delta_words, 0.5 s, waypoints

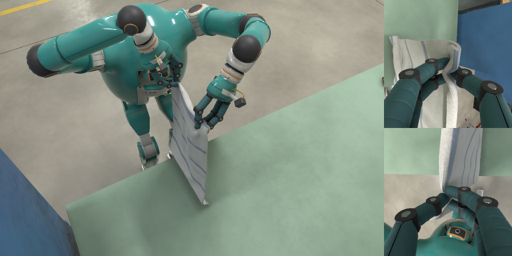R -81 724 723, 36 93 5, -83 34 -45, 0, tips 0 -7 145, 12 4 146, -12 5 147. L 0 752 576, -51 73 -45, -68 -67 -31, 0, tips 0 10 146, 12 -4 147, -12 -3 145. Base. Camera 1971, -3 80 60, 100 4 0

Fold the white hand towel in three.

R right 29 down 45 away 15 tipaway 1 ccw 1 tipleft 2 open 1t500529480i500479488m500475485 L right 27 down 45 away 15 tipaway 4 tipright 5t500469480i500525486m500520487 B500500500
